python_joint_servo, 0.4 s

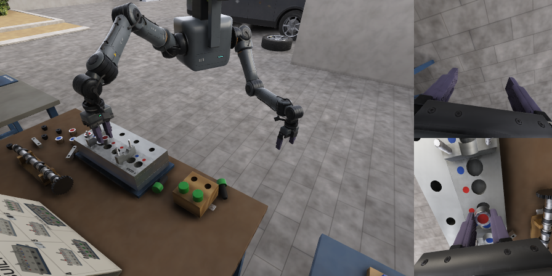R joints -39 139 -21 67 -30 57 -95, 451 -699 1004, 0 0 -100, 43 -90 0, 29. L joints 34 -3 -5 64 0 -98 6, 615 183 732, 0 0 -100, 0 100 0, 94. Torso joints 343. Base. Camera 1232 -703 1526, -68 40 -61, 50 86 1
right.servo_j([-0.672, 2.420, -0.362, 1.161, -0.519, 1.002, -1.653])
right.gripper.move(0.029)
left.servo_j([0.593, -0.061, -0.091, 1.111, -0.003, -1.707, 0.112])
left.gripper.move(0.094)
torso.move(0.343)
base.move(0.000, 0.000, 0.000)

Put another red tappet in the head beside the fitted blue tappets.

right.servo_j([-0.680, 2.409, -0.353, 1.168, -0.512, 0.981, -1.648])
right.gripper.move(0.000)
left.servo_j([0.593, -0.061, -0.090, 1.111, -0.003, -1.707, 0.112])
